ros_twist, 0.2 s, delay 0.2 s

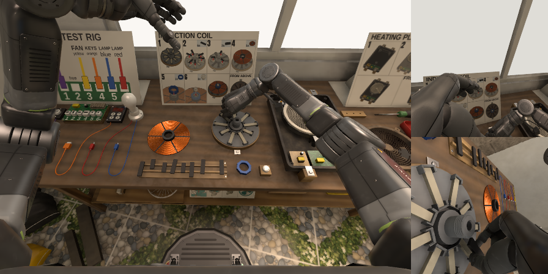R 592 -88 53, 39 32 -86, -63 78 0, 3, tips 15 34 124, 16 59 125, 6 45 63, -10 43 55, -22 42 51. L 491 60 422, 9 -73 -68, -99 1 -14, 96, tips 15 12 123, 21 -106 124, 4 -106 125, -13 -107 122, -28 -104 102. Base. Head 0 52. Camera 84 0 585, 59 0 -81, 0 -100 0

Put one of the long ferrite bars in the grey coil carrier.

right_twist: {linear: {x: -0.007, y: 0.002, z: -0.024}, angular: {x: 0.00, y: 0.00, z: 0.00}}
right_gripper: {position: 0.000}
right_thumb: {thumb_x: 0.000, thumb_y: 0.000, thumb_z: 0.000}
right_index: {index_x: 0.000, index_y: 0.000, index_z: 0.000}
right_middle: {middle_x: 0.000, middle_y: 0.000, middle_z: 0.000}
right_ring: {ring_x: 0.000, ring_y: 0.000, ring_z: 0.000}
right_little: {little_x: 0.000, little_y: 0.000, little_z: 0.000}
left_twist: {linear: {x: 0.000, y: 0.000, z: 0.000}, angular: {x: 0.00, y: 0.00, z: 0.00}}
left_gripper: {position: 0.096}
left_thumb: {thumb_x: 0.000, thumb_y: 0.000, thumb_z: 0.000}
left_index: {index_x: 0.000, index_y: 0.000, index_z: 0.000}
left_middle: {middle_x: 0.000, middle_y: 0.000, middle_z: 0.000}
left_ring: {ring_x: 0.000, ring_y: 0.000, ring_z: 0.000}
left_little: {little_x: 0.000, little_y: 0.000, little_z: 0.000}
cmd_vel: {linear: {x: 0.000, y: 0.000}, angular: {z: 0.00}}
head: {pan: 0.00, tilt: 0.00}
